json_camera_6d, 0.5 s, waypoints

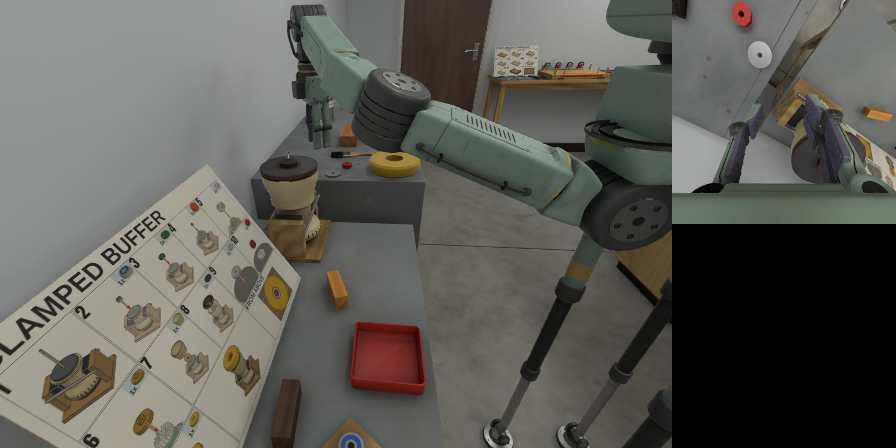R -49 -218 814, 4 85 53, 45 45 -77, 53. Camera 470, -4 -85 -52
{"arm": {"position": [-0.049, -0.218, 0.814], "rotation": [0.891, -0.267, 0.367, 0.452, 0.454, -0.768], "gripper": 0.053}}

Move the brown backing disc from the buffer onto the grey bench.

{"arm": {"position": [-0.097, -0.207, 0.715], "rotation": [0.891, -0.266, 0.369, 0.453, 0.450, -0.769], "gripper": 0.053}}
